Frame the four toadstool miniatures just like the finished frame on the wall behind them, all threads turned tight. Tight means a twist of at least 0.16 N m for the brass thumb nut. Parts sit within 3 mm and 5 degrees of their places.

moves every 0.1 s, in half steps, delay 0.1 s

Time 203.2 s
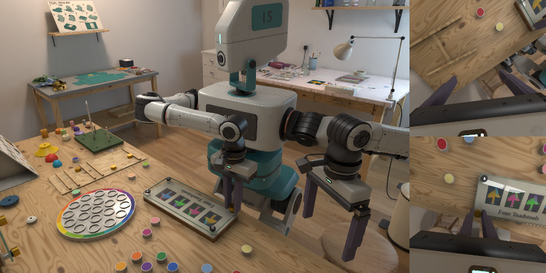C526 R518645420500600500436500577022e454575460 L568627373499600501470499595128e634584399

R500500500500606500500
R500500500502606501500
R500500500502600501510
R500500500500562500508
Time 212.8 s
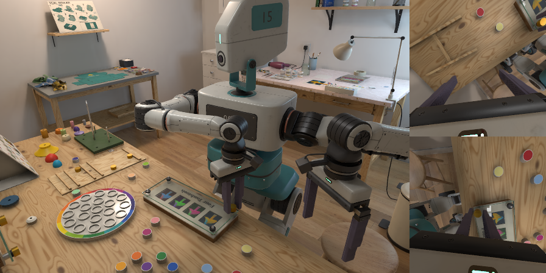C526 R518645420500600500426500433029e453583458 L568627373499600501470499595128e634584399

R499500502500392500500
R500500500500394500500
R501500498500394500500
R500500500500392500500
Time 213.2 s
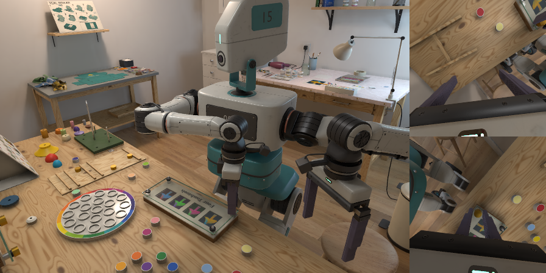C526 R518645420500600500499500400029e453585458 L568627373499600501470499595128e634584399

R499500502500392500500
R500500500500394500500
R501500498500394500500
R500500500500392500500
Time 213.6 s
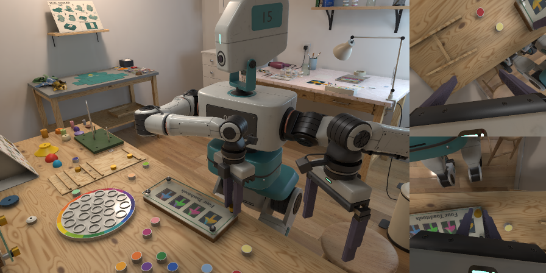C526 R518645420500600500572500431029e453587457 L568627373499600501470499595128e634584399

R500500500500392500500
R500500500500394500500
R500500500500394500500
R500500500499394502500
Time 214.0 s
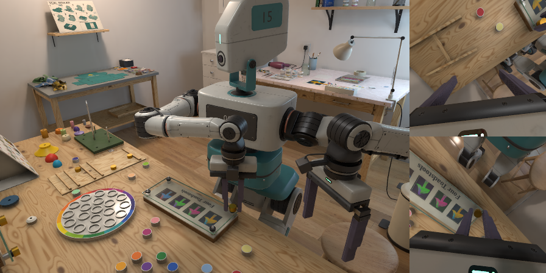C526 R518645420501600500600499506029e453589457 L568627373499600501470499595128e634584399

R500500500499392502500
R500500500500400500500
R500502500500438500500
hold
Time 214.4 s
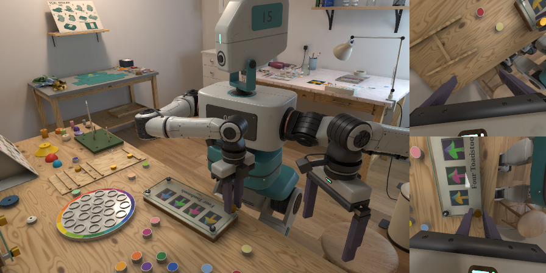C526 R518645420500600500569500573029e453589457 L568627373499600501470499595128e634584399

hold
R500500500500500500483
hold
hold
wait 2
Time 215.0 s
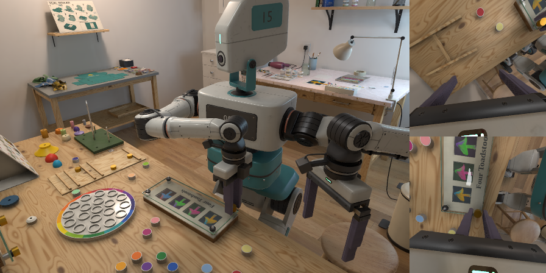C526 R518645420500600500566500575021e453589457 L568627373499600501470499595128e634584399

hold
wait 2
R500500500500546500500
R500500500500594500500
R500500500500608500500
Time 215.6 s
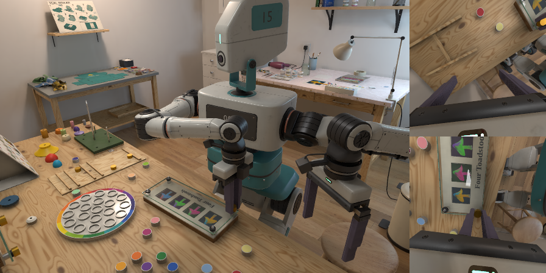C526 R518645420500600500582500557021e453589457 L568627373499600501470499595128e634584399

R500500500500608500500
R500500500500608500500
R500500500500608500500
R500500500500608500500e500500500
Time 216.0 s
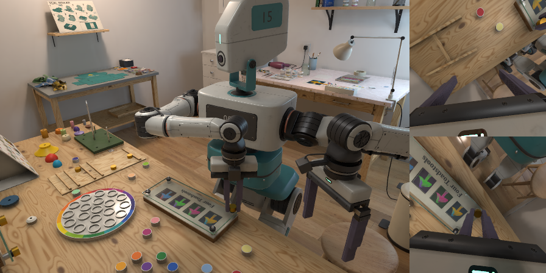C526 R518645420500600500595500468021e453587457 L568627373499600501470499595128e634584399

R500500500500608500500
R500500500500610500500
R500500500500610500500
R500500500500608500500
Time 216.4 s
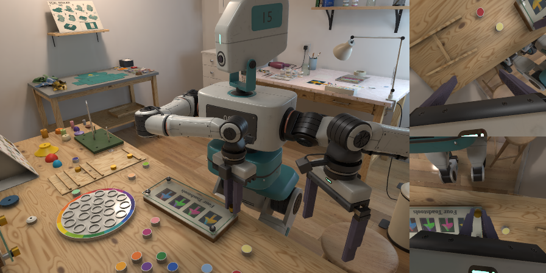C526 R518646420500600500540500408021e453586457 L568627373499600501470499595128e634584399

R500500500500608500500
R500500500500608500500
R500500500500608500500
R500500500500608500500
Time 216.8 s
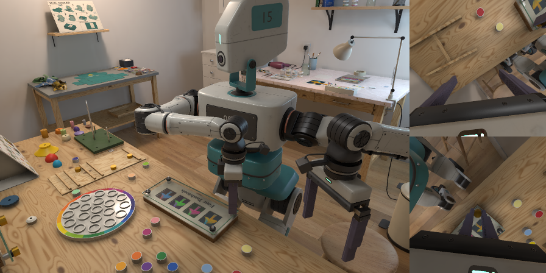C526 R518646420500600500469500405021e453584458 L568627373499600501470499595128e634584399

R500500500500610500500
R500500500500610500500
R500500500500606500500
R500500500500594500500
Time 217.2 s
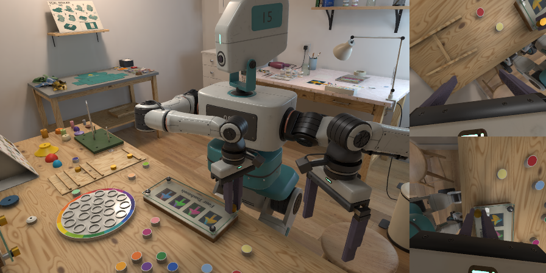C526 R518646420500600500405500468021e453581458 L568627373499600501470499595128e634584399

R500500500500582500500
R500500500500576500500
R500500500500576500500
R500500500500578500500
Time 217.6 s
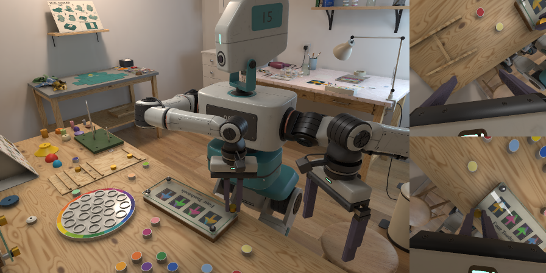C526 R518646420500600500402500520021e453579459 L568627373499600501470499595128e634584399

R500500500500578500500
R500500500500578500500
R500500500500572500500
R500500500500544500500
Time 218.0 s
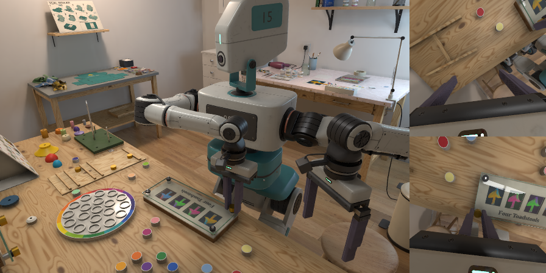C526 R518646420500600500429500570022e454577459 L568627373499600501470499595128e634584399

hold
hold
R500500500500522500500
R500500500500542500500e503502497
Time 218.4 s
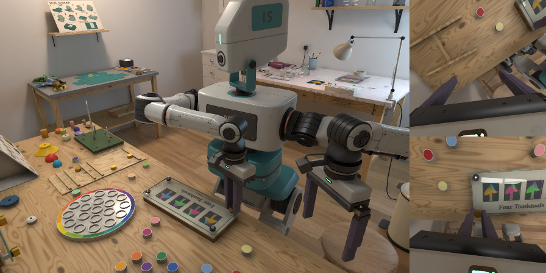C526 R518646420500600500439500579021e454576459 L568627373499600501470499595128e634584399

R500500500500548500500
R500500500500546500500
R500500500500528500500
R500500500500510500500
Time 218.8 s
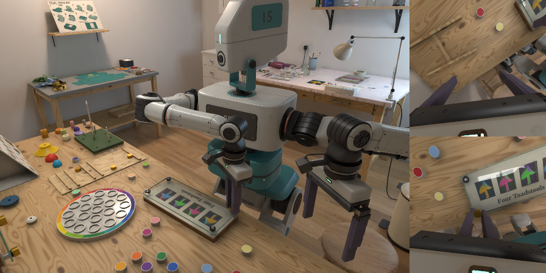C526 R518646420500600500467500595022e454576459 L568627373499600501470499595128e634584399

hold
hold
R500500500500500500510
R500500500500500500509
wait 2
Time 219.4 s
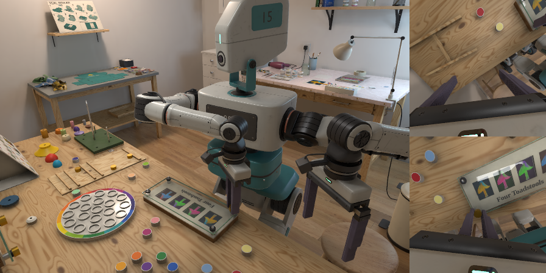C526 R518646420500600500469500595026e454576459 L568627373499600501470499595128e634584399

hold
hold
R500490500
R500476500
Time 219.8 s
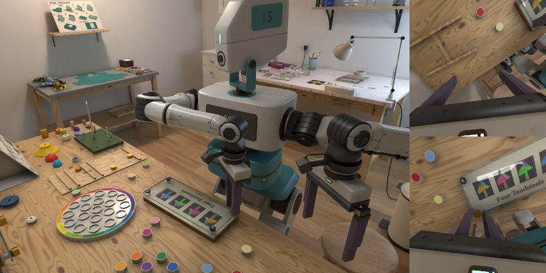C526 R518644420500600500469500595031e454575460 L568627373499600501470499595128e634584399

R486464507500494500500
R460456521500482500500
R434464534502472501500
R417480542502466501500
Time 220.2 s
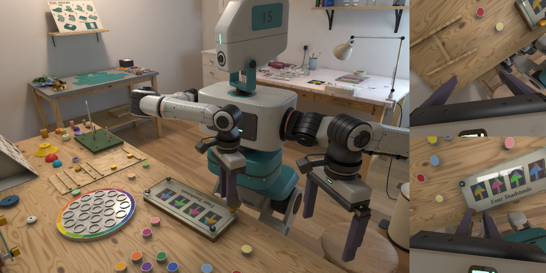C526 R507636425500600500454500589031e446572465 L568627373499600501470499595128e634584399

R411492545500462500500
R408498548500462500500
R408500548502464501500
R408502548502464501500
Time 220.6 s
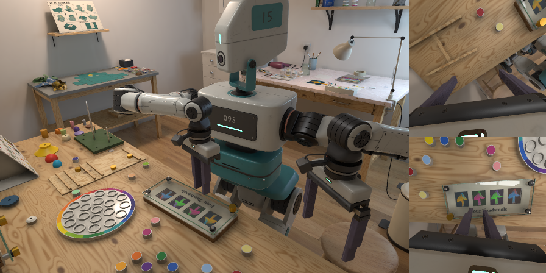C526 R487635436500600500431501572031e429575479 L568627373499600501470499595128e634584399

R408500548502464501500
R409500551502464501500
R409500551502464501500
R411500552502462501500
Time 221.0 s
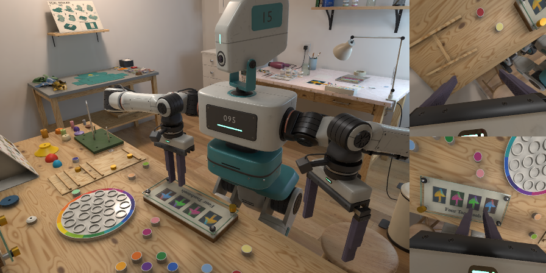C526 R466635447501600500414501550031e416580498 L568627373499600501470499595128e634584399

R412500552502462501500
R412500554501464503500
R413500557499464502500
R414500558502462501500
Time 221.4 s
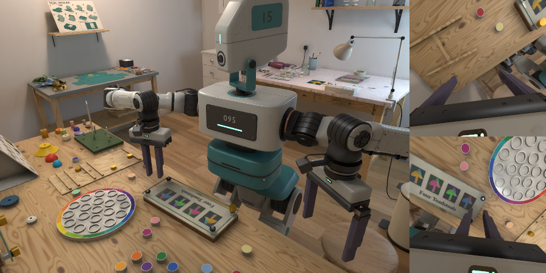C526 R449636458500600499404500527031e409586520 L568627373499600501470499595128e634584399

R416500559502462501500
R415500560502464501500
R418500564502464501500e508510594
R420500565500462500500
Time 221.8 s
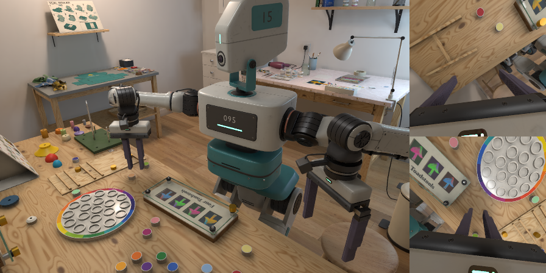C526 R428636473501600500400501496031e409589540 L567627373499600501470499595128e634584399

R421500567499462502500
R424500571501462503500
R427504572502464501500
R430514571502464501500
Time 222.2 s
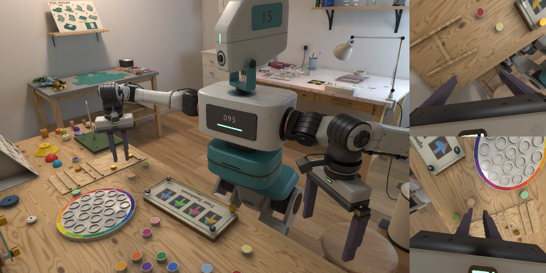C526 R413636487500600500404500471031e414592558 L568627373499600501470499595128e634584399

R441528563502464501500
R457544546500470500500
R472546527499476502500
R487536514501484503500
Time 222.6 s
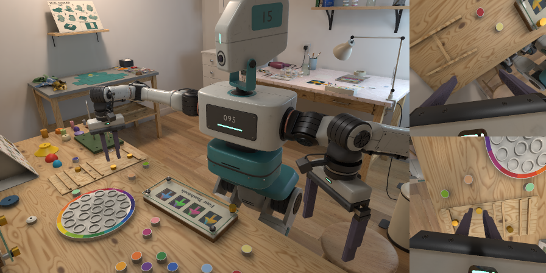C526 R403644498501600500413500450031e420594569 L568627373499600501470499595128e634584399

R497522503502490501500
R500510500
hold
hold
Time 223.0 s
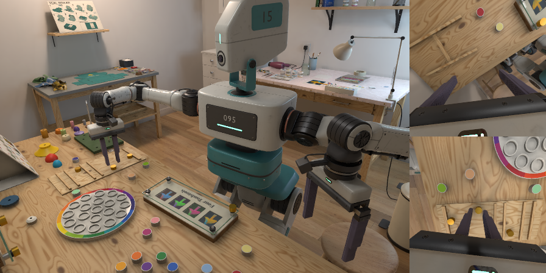C526 R402647498500600501416500446031e420594569 L568627373499600501470499595128e634584399

hold
R501506498
R499514497
R498520499
R500522500
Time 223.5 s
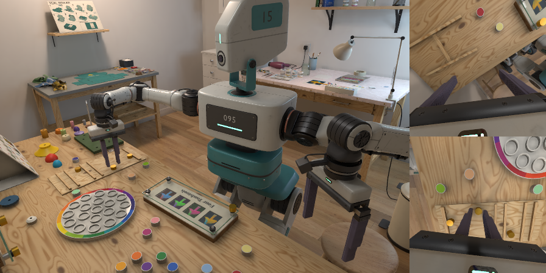C526 R402650498500600501415501447031e420594569 L568627373499600501470499595128e634584399

R500518500
R500512500
R500508500
hold
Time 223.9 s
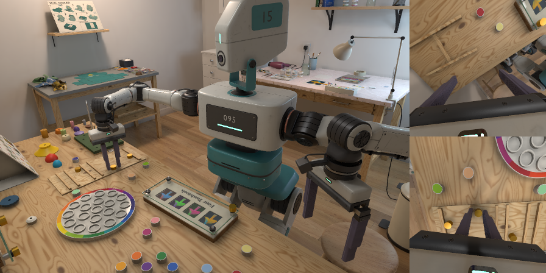C526 R402653498500600500415500447031e421595570 L568627373499600501470499595128e634584399

hold
R500500500500500500481
hold
hold
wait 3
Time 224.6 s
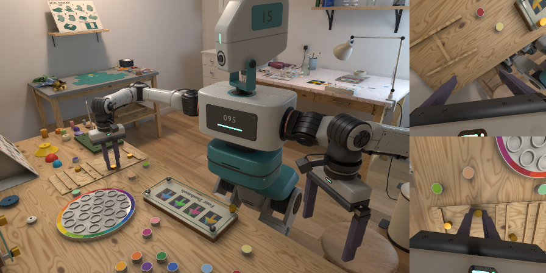C526 R402653498500600500415500447022e421595570 L568627373499600501470499595128e634584399

hold
hold
R500484500
R501466498500498500500
R509442491500488500500
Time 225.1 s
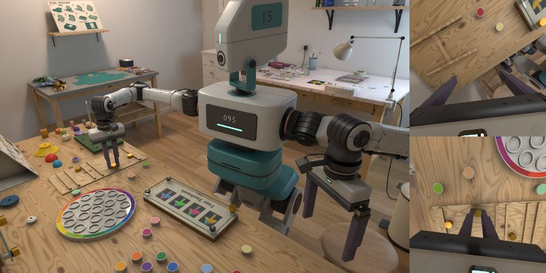C526 R403648497500600500416500445022e420594569 L568627373499600501470499595128e634584399

R521428479500478500500
R541438459500472500500
R560458441500468500500
R569478430500466500500e471486434
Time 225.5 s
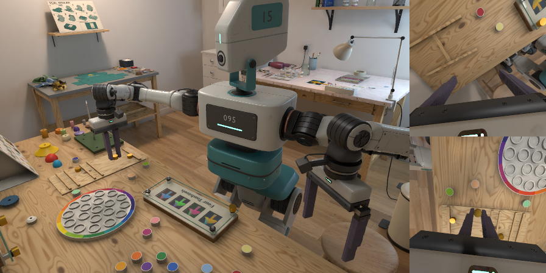C526 R411637489499600500429500430022e415593560 L568627373499600501470499595128e634584399

R574492428500466500500e473482428
R575498427499466497500
R573500426499466497500
R573500426498466499500
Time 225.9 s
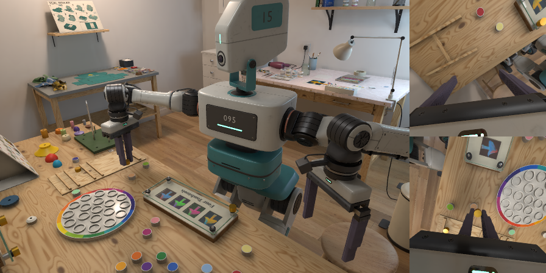C526 R428635473500600501450500414022e410590542 L568627373499600501470499595128e634584399

R574500428498466499500
R574500428498466499500
R573500428500468500500e503486401
R573500426500468500500e511486399
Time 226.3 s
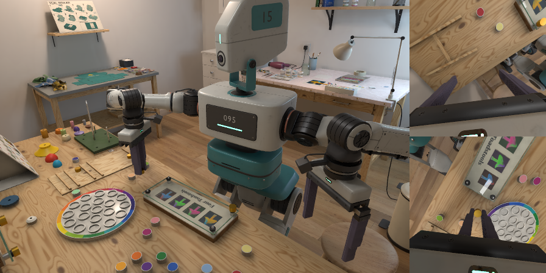C526 R444636457499600501474500404022e409588520 L567627373500600501470499595128e634584399

R575500427498466499500e519478405
R574500428498466499500e527468411
R573500428498466499500e534478410
R573500426498466499500e541488409
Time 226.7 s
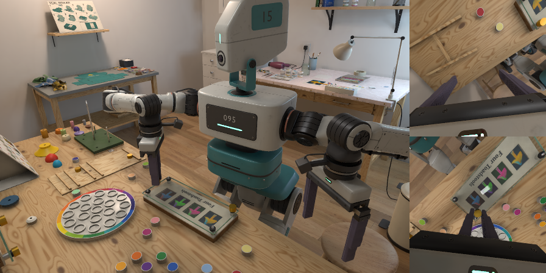C526 R463636439499600500503500400022e415582498 L568627373500600501470499595128e634584399

R573500428498466499500
R573498428498468499500
R574500428498468499500
R575500427498466499500
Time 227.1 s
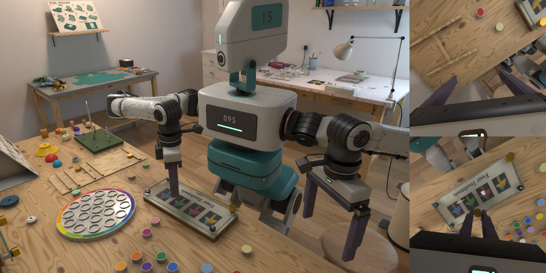C526 R477636425500600500525501403022e427581478 L568627373500600501470499595128e634584399

R573500426498466499500
R573502428498466499500
R569504430498468499500
R561508438498472499500
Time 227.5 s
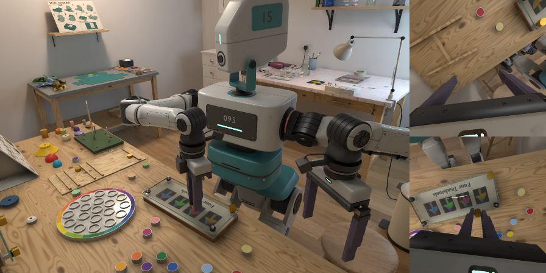C526 R494636409500600501549501413022e444581463 L568627373500600501470499595128e634584399

R549514450498476499500
R530520468498484499500
R515520482497490501500
R503512493
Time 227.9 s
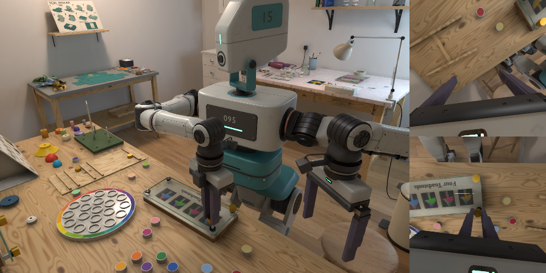C526 R502640401499600500561500421022e454583458 L568627373499600501470499595128e634584399

R501502498500498500500
hold
hold
R500500500
R500504500
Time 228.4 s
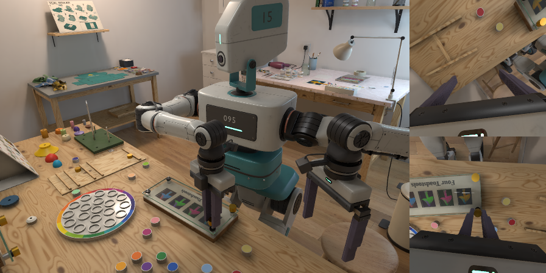C526 R502640401500600500562500421022e454583458 L568627373499600501470499595128e634584399

R500508500
R499510502
R497510501
R498508499
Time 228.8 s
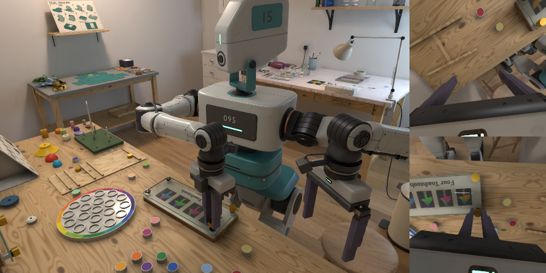C526 R502642401500600500562500421022e454584458 L568627373499600501470499595128e634584399

R500508500
R500508500
R498510499
hold
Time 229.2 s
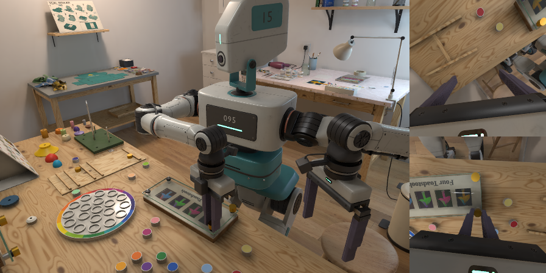C526 R502644401500600500562500421022e454585458 L568627373499600501470499595128e634584399

R500500500
hold
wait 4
R500500500501544498500
R500500500499588497500
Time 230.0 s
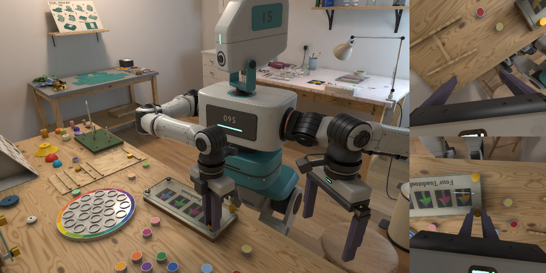C526 R502644401500600500550500414022e454585458 L568627373499600501470499595128e634584399

R500502500498602499500
R500502500500602500500
R500502500500602500500
R500502500500602500500
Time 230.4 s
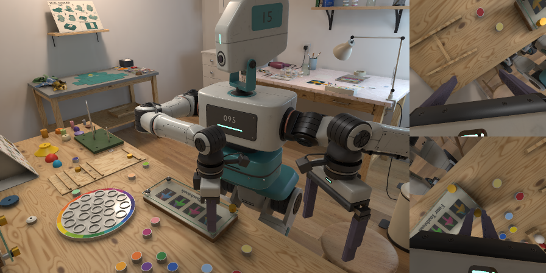C526 R502644401500600500475500403022e453584458 L568627373499600501470499595128e634584399

R500502500500604500500
R500502500500604500500
R500502500500602500500
R498502499500602500500
